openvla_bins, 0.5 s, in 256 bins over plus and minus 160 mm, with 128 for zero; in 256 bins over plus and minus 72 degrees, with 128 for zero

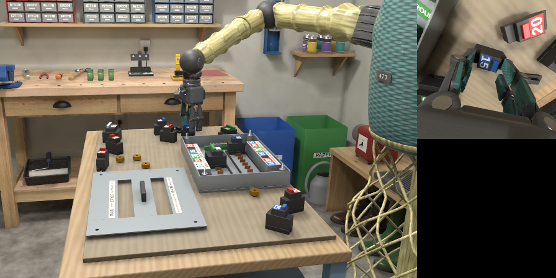R -63 -52 1638, -2 95 31, -56 -27 78, 48. Base. Camera 528, 2 -95 -31

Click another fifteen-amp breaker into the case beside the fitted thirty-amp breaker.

128 127 128 128 128 128 59 128 128 128
